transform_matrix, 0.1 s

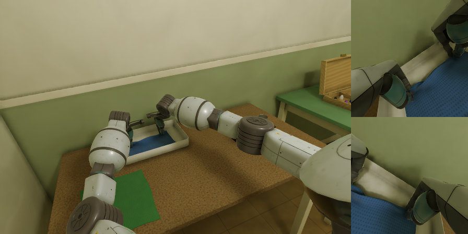R 1082 93 29, 0 0 -100, 100 1 0, 0, tips 18 45 153, 25 61 154, 9 56 78. L 1044 286 24, 0 -1 -100, -100 -1 0, 0, tips 22 -47 151, 25 -67 153, 9 -56 79. Base. Camera 104 299 671, 84 -26 -48, -34 -94 -8
right matrix: -0.008 1.000 -0.002 1.082 1.000 0.008 -0.002 0.093 -0.002 -0.002 -1.000 0.029; gripper: 0.000; thumb: 0.018 0.045 0.153; index: 0.025 0.061 0.154; middle: 0.009 0.056 0.078
left matrix: 0.008 -1.000 -0.005 1.044 -1.000 -0.008 -0.006 0.286 0.006 0.005 -1.000 0.024; gripper: 0.000; thumb: 0.022 -0.047 0.151; index: 0.025 -0.067 0.153; middle: 0.009 -0.056 0.079
base: 0.000 0.000 0.000

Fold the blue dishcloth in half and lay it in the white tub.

right matrix: -0.008 1.000 -0.002 1.082 1.000 0.008 -0.002 0.094 -0.002 -0.002 -1.000 0.028; thumb: 0.022 0.041 0.152; index: 0.025 0.069 0.154; middle: 0.009 0.055 0.083
left matrix: 0.007 -1.000 -0.005 1.044 -1.000 -0.007 -0.005 0.286 0.005 0.005 -1.000 0.024; gripper: 0.004; thumb: 0.022 -0.035 0.153; index: 0.024 -0.080 0.154; middle: 0.009 -0.056 0.083
